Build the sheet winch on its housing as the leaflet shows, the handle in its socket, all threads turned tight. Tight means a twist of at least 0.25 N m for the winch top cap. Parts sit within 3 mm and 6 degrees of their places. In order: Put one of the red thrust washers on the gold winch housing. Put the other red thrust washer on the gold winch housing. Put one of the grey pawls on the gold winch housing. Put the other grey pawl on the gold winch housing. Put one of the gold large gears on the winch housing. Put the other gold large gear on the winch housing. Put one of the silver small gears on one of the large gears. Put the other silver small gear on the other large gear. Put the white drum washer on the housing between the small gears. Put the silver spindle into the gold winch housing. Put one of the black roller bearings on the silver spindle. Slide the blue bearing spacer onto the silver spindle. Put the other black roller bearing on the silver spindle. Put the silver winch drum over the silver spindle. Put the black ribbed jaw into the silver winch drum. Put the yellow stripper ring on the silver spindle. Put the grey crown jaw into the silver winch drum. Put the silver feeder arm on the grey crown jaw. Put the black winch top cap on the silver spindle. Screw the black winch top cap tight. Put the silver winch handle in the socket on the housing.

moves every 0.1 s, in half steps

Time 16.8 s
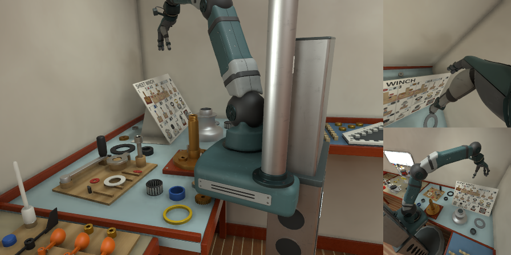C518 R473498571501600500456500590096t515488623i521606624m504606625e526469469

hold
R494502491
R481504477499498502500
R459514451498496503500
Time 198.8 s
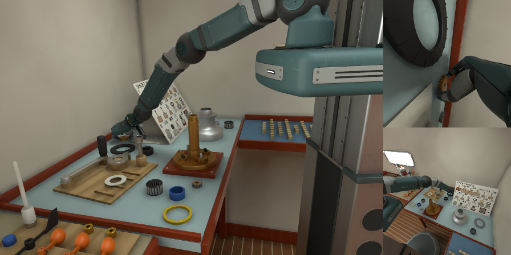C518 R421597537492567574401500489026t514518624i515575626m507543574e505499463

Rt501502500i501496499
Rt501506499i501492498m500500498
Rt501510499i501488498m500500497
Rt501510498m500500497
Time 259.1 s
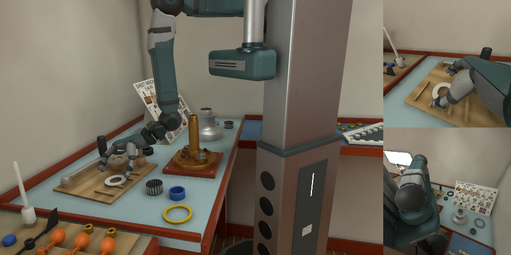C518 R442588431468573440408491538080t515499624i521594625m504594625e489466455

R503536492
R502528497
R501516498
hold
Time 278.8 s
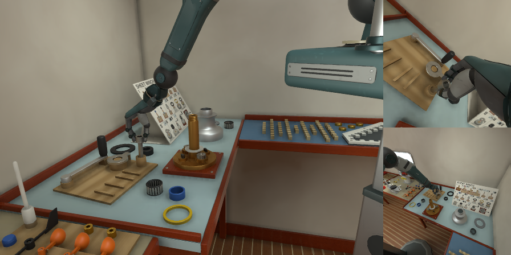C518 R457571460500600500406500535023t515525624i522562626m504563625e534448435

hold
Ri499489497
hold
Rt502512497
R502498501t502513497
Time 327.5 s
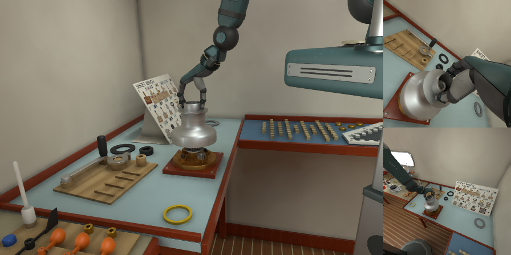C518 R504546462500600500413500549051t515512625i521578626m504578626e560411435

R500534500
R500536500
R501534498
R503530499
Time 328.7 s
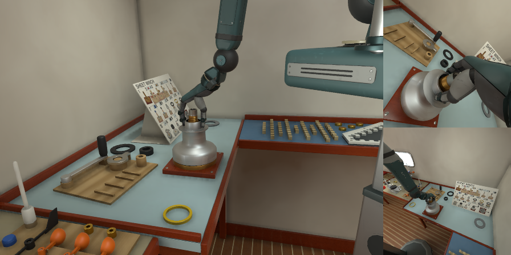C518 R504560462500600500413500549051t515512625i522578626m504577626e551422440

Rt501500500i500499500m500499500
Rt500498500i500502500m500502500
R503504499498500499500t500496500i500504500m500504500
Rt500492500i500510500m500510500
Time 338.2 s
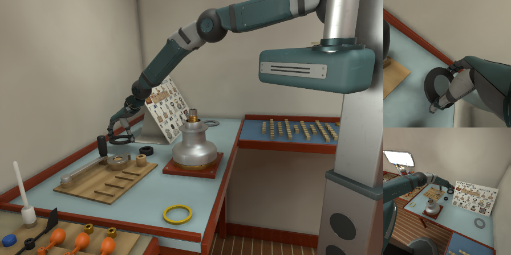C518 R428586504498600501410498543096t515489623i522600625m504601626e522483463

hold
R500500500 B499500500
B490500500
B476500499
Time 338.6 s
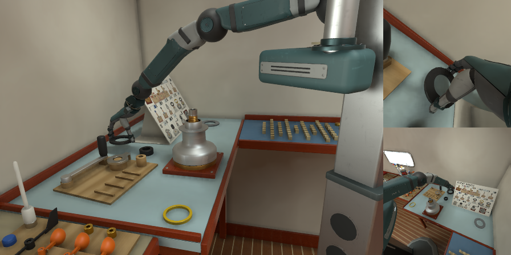C518 R429586503498600501410498543096t515489623i522600625m504601626e523483462

B465500499
B464500500
B473500500
hold
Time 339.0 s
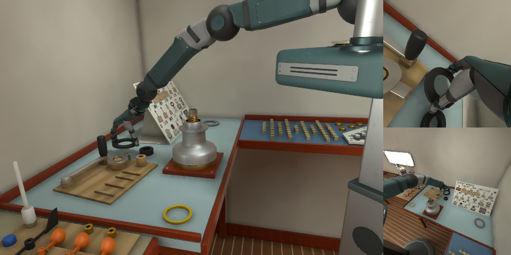C518 R436585490498600501410498543096t515489623i522600625m504601626e529483450

hold
hold
hold
hold
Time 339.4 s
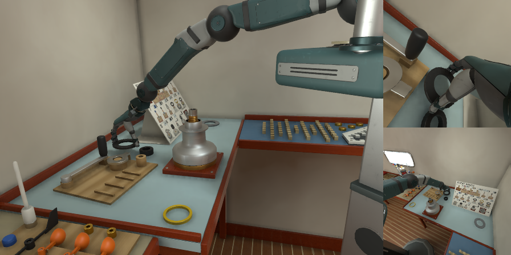C518 R436586491498600501410498544096t515489623i522600625m504601626e529483450

hold
hold
hold
hold
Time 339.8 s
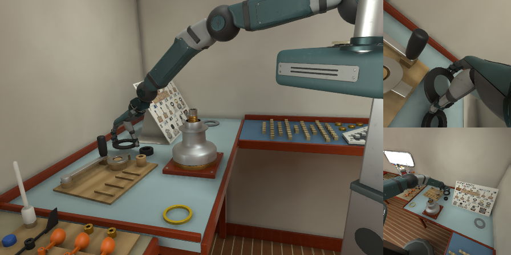C518 R436586491498600501410498544096t515489623i522600625m504601626e529483450

R508490498
R519480495
R540462489
R558448482500502500500t501521504i499480502m501499500
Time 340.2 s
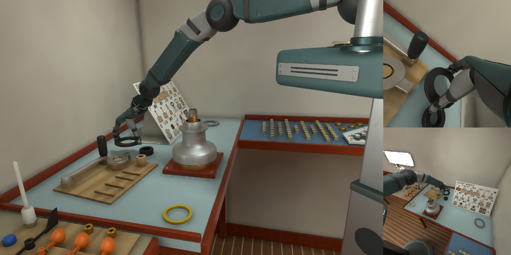C518 R440582490498600501410498544096t515489623i522600625m504601626e529474450

R577428475
R589416470
R595406467498502499500
R594406466
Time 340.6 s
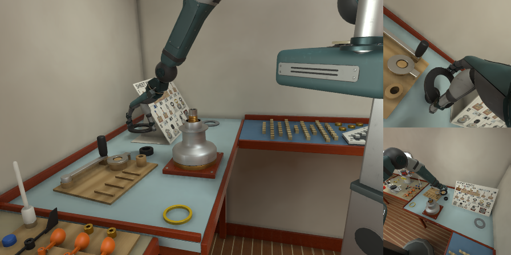C518 R454568485497600502411497545096t515489623i522600625m505602626e535445449

R595406464499502497500
R597410461
R600418456
R605428452498502499500
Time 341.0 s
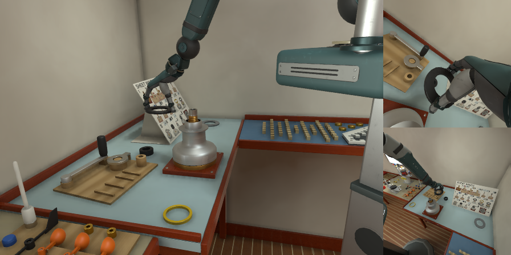C518 R477547476497600502411497546096t515489623i522600625m505602626e548421443

R606450450
R603472448
R587494455
R567514464
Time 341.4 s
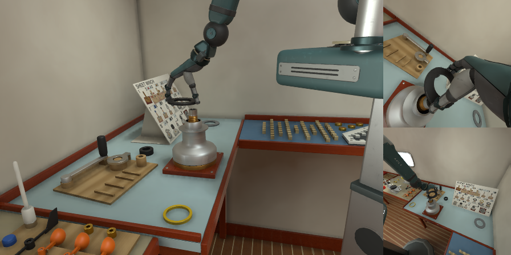C518 R497540465497600501412497546096t515489623i522600625m505602626e559409437

R545540476
R527556486
R511552493
R504536498
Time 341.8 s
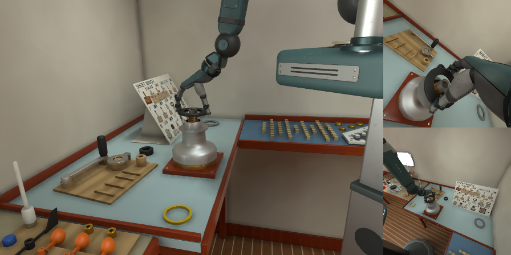C518 R504550462498600501411497546096t515489623i522600625m505602626e554413440

R500518500
hold
R500500500
hold
Rt502520504i498479502m499499500
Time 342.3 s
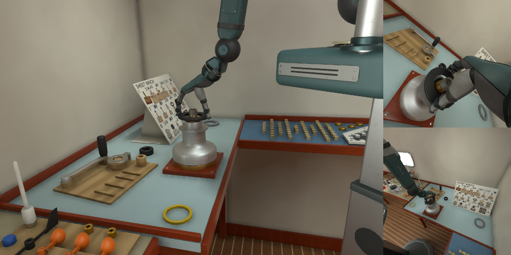C518 R504552461498600501411498546096t515489623i522600625m505602626e552415441

R500506500
R502512501
R500514500
R500512500
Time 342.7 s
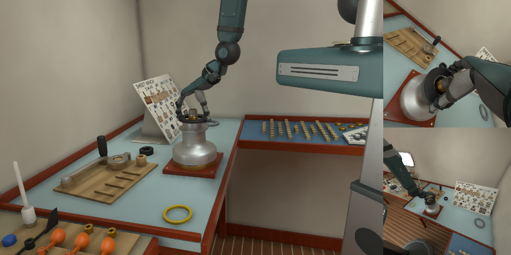C518 R504555462498600501411497546096t516488623i521600625m503602626e551417441

R500508500
R502506501
R502504501
Rt500520504m501499500
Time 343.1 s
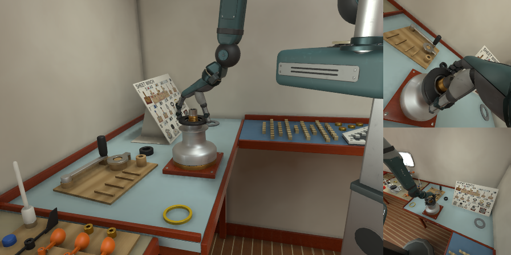C518 R504556462498600501411497546096t516488623i521600625m503602626e550418442

hold
hold
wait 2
R501500498
hold
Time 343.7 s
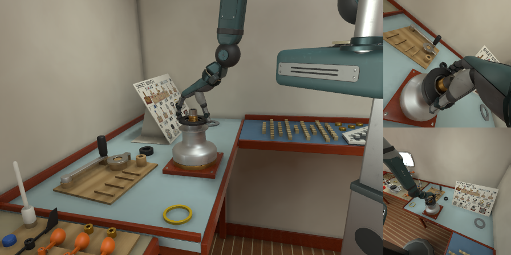C518 R504556462498600501411497546096t515488623i521600625m504602626e550418442

hold
hold
R503508499
R503516499
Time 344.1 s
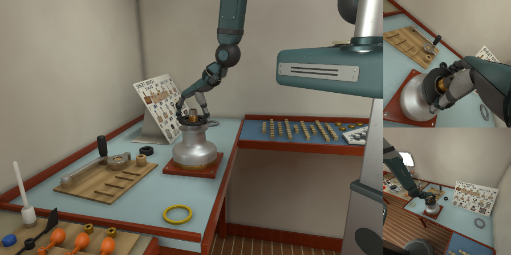C518 R504556462497600501411497546096t515489623i521600625m504602626e550418442

R503522499i500480502
R501522498
R501514498
hold
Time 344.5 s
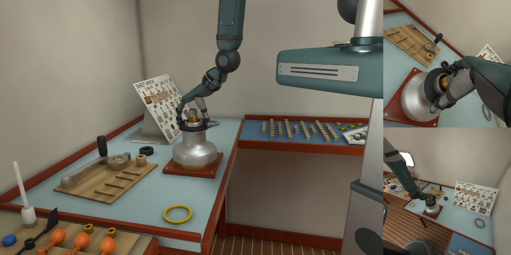C518 R504560462498600501411497546096t514489623i522600625m504602626e547422443

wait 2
Rt501509503i500490502m500499500
Rt500501500i499500500m499500500
Rt500498499i500502500m500502500
Rt500496498i500504500m500504500
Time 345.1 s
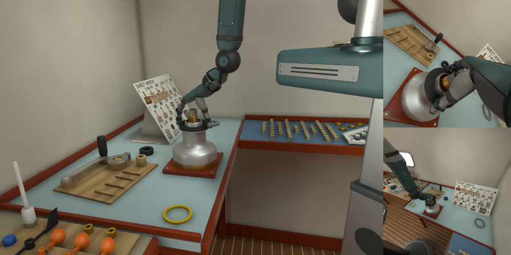C518 R504560461498600501411498546096t514487623i521603624m504604626e547422443

Rt500491495i500510496m500508497
Rt501496498
Ri500505497
hold
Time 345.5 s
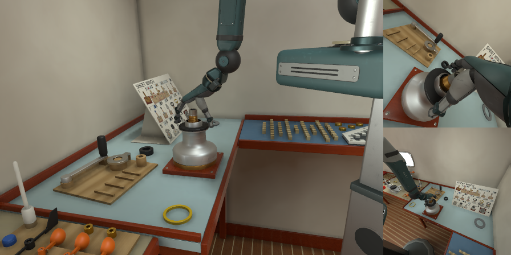C518 R504560461498600501411498546096t515483620i521612621m504611623e547422443

R499490497501498498500
R499476494i500499501
R493466481499494497500t500510504i500490505m500488503
R484468462498490496500t500511504i500489505
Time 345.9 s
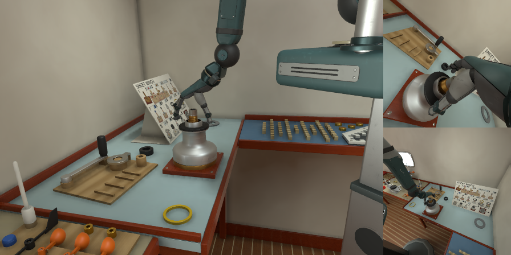C518 R503555459499600501410499543096t515487622i521607624m504605624e550418441

R477484434497482493500t500510503i500489503m500490502
R471506407497476493500i500497501
R468526388497472493500t500495498i500499500m500499500
R471544376496468491500t500499500i500496501m500498500
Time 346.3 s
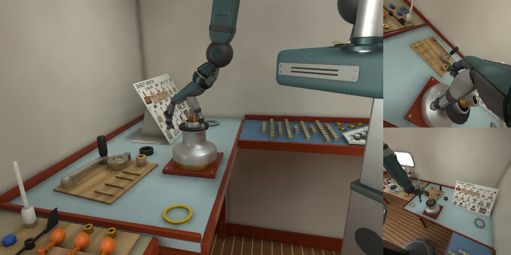C518 R498558440504600499404504527093t515492623i521600626m504599625e546418432

R477558373497468493500t500502501i500498500m500499500
R483568375499470497500t500501500i500498500m500498500
R488574375499470502500t500503500i500501499m500501500
R492576375500470504500m500501500
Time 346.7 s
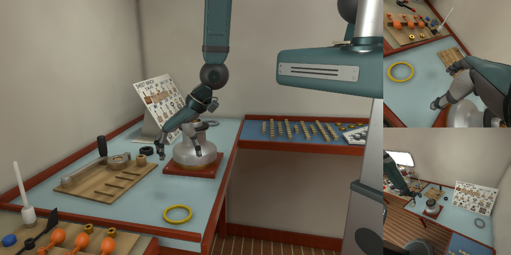C518 R494572415506600500400506504089t515494624i521597626m504598625e535428418

R496574377499470509500
R498568381498472511500
R500554397498476511500
R502538424497482508500
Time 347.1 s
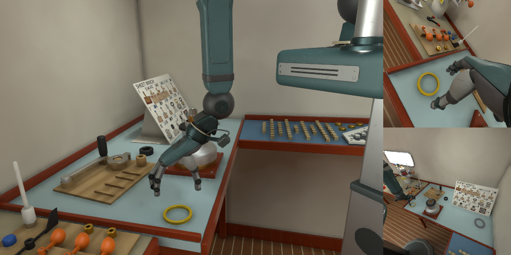C518 R493584393500600501401500485088t515495624i521598625m504598625e528443403

R503522453498490503500
R502508478499496502500
hold
R501500498
hold
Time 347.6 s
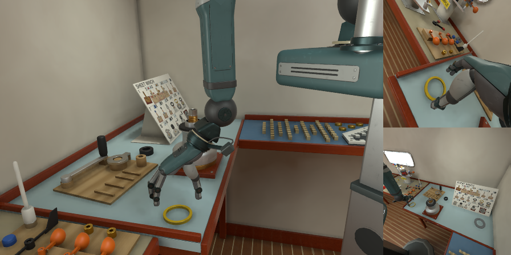C518 R494586389499600500402499482088t515495624i521598625m504598625e527446399

R500508500
R500522500
R498534499
R497538501
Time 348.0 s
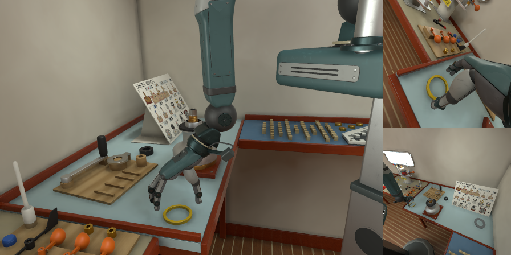C518 R493590389499600500402499482088t515495624i521598625m504598625e526450399

R500536500
R500530500499500502500
R500520500
hold
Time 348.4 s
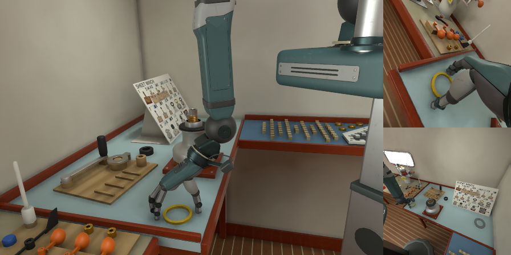C518 R493596389498600500402498483088t515495624i521598625m504598625e524456398

hold
Rt500507500i500495500m500495500
hold
Rt500507500i500495500m500495500
Rt500508501i500495500m500495500
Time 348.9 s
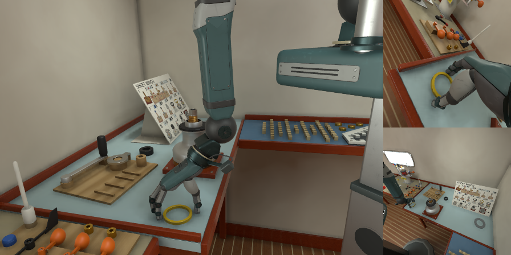C518 R493596389498600500402498483080t516499624i521593625m504595625e524456398

Rt500508500i500495500m500495500
Ri500495500m500495500
Rt500507500i500495500m500495500
Rt500503500i500499500m500495500
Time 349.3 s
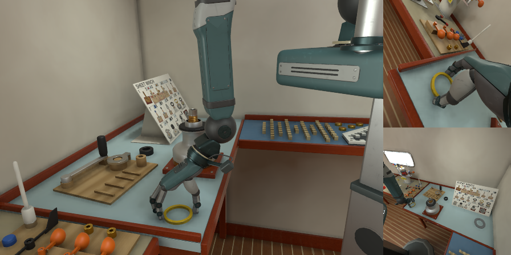C518 R493596389499600500402499483071t515503624i521588625m504589625e524456398

Rm500495500
Rm500495500
Rt500507501i500496500m500499500
Rt500513501i500493500m500498500
Rt500518500i500491500m500497500
Rm500496500
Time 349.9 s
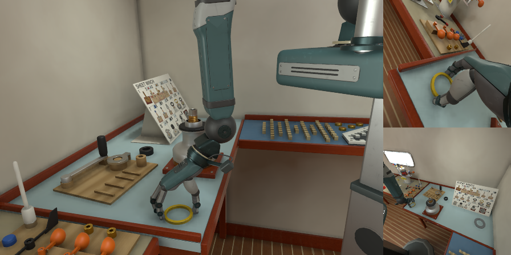C518 R493596389499600500402499483068t515504624i521587625m504587625e524456398

hold
Ri499491500
Rt501516500
hold
R500492500
R500480500
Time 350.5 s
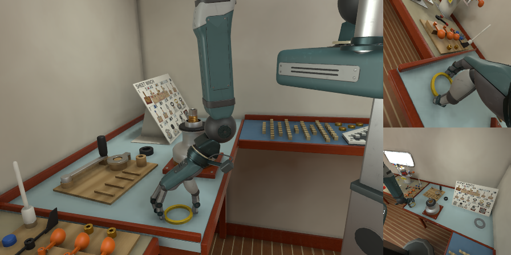C518 R493596389499600500402499483068t515505624i521587625m504588625e524455398

R499466502
R502454501
R502440501
R500430500
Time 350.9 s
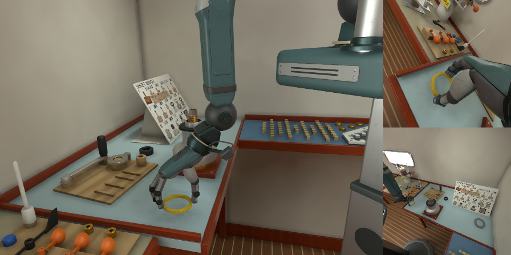C518 R493587389498600500402498483067t515505624i521587625m504588625e527446399

R500442500
R500460500
R500480500
hold
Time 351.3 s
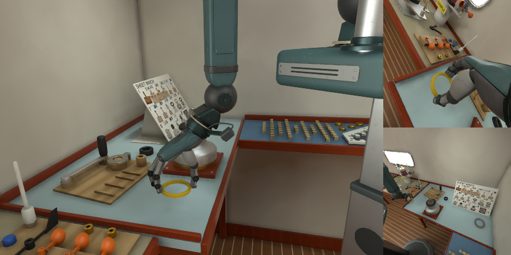C518 R493577389498600500402498483067t515505624i521587625m504588625e531438400

hold
hold
R500506500
R500518500e500518500
R500534500e502534501
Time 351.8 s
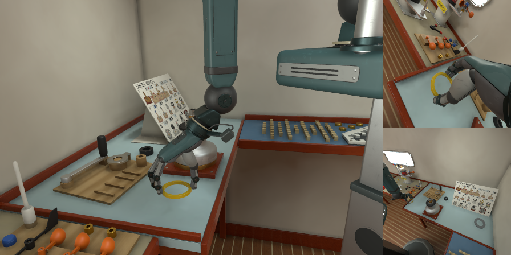C518 R493579389498600500402498483067t515505624i521587625m504588625e530439399

R500546500e502546501
R499546502e502546501
R499536502e502538501
R500520500
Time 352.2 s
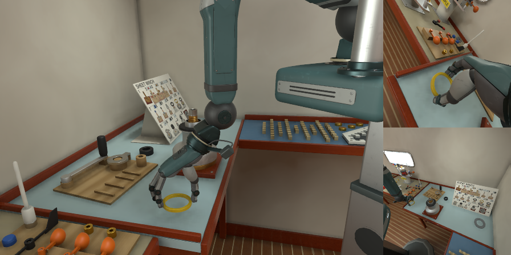C518 R493588389499600500402499483067t515505624i521587625m504588625e531448400

hold
hold
hold
hold
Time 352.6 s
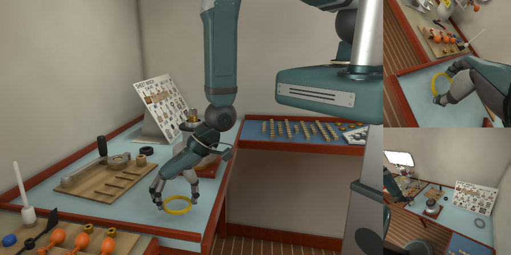C518 R493589389499600500402498483067t515505624i521587625m504588625e531449399

R494496510500502500500
R485492521500506500500
R473482540500510500500
R465470561500516500500
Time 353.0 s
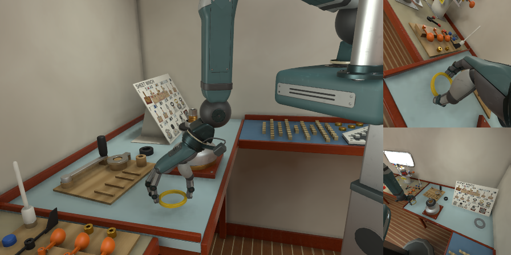C518 R489587395499600500401499488067t515505624i521587625m504588625e531448403

R464452581500520500500
R471436597500524500500
R485422604500524500500
R499414605500524500500
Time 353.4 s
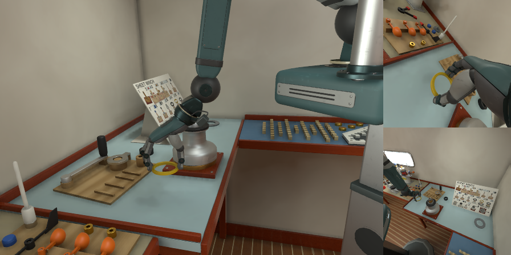C518 R484573414499600500400499505067t515505624i521587625m504588625e536437414

R512410602500522500500
R522410598500522500500
R533408595501522498500
R541410593501522498500
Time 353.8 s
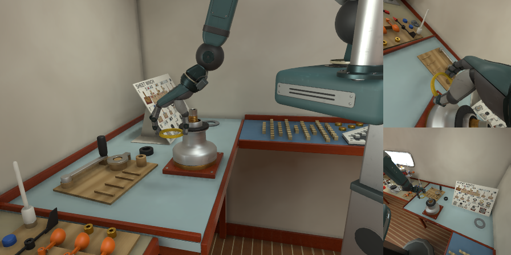C518 R489554433499600500402499521067t515505624i521587625m504588625e551422423

R549416596500524500500
R553426596500526500500
R550448590501524498500
R547472581501520498500
